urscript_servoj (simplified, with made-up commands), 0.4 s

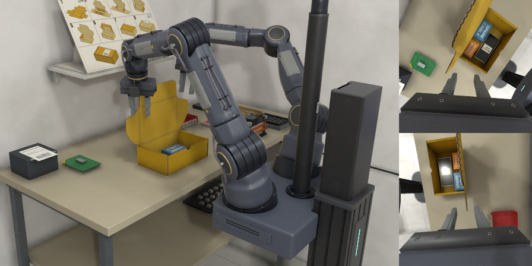R joints 15 44 44 61 -36 89 -66, 572 -173 1086, -2 21 -98, 100 -1 -2, 40. L joints -21 29 -10 81 -7 68 -49, 524 126 1080, 8 -16 -98, -89 -45 0, 40. Torso joints 531. Base. Camera -617 1252 1604, 58 -74 -35, -78 -62 2
right: servoj([0.2597, 0.7645, 0.7643, 1.0669, -0.6250, 1.5493, -1.1537])
right: rq_move(162)
left: servoj([-0.3634, 0.5072, -0.1707, 1.4085, -0.1267, 1.1905, -0.8584])
left: rq_move(163)
set_torso([0.531])
set_base([0.000, 0.000, 0.0000])

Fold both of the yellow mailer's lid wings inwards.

right: servoj([0.2656, 0.7692, 0.7601, 1.0887, -0.6313, 1.5204, -1.1590])
left: servoj([-0.1911, 0.6910, -0.0493, 1.0699, -0.1028, 1.4158, -1.3995])
